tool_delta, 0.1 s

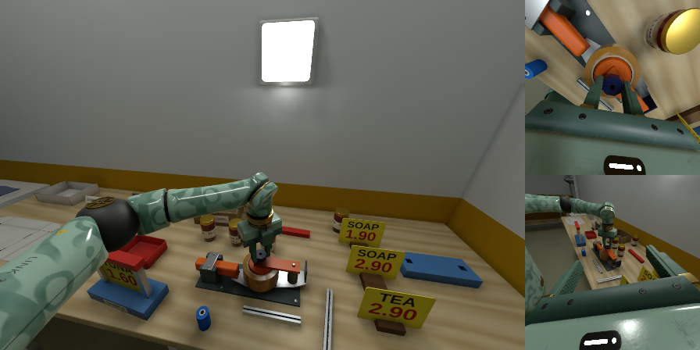R 341 205 123, -76 14 64, 59 -28 76, 110. L -5 428 379, 1 100 0, 89 -1 46, 32. Base. Camera 1357, 0 42 91, 100 0 0

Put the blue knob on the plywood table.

R506503511502498500460 L502498489500500501468
